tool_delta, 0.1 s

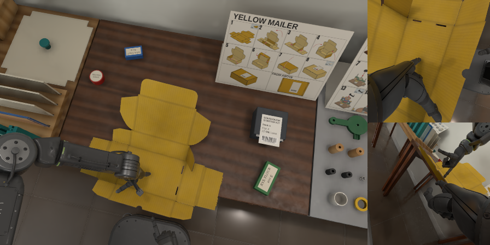R -73 1066 -120, -6 98 18, -39 -19 90, 0, tips 36 68 75, 23 120 81, 5 30 61, -7 28 55, -17 29 51. L -196 1003 60, -49 73 -48, -52 -68 -51, 79, tips 4 14 100, 23 -124 77, 4 -30 61, -8 -28 54, -17 -29 51. Base. Camera 1830, 0 96 29, 100 0 0

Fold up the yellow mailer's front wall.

R499501501500500500500i499501500m500499501r500500501l501500500 L500495506492499501501t500500500i508496494m500500501r500500501l501500500 B500500500
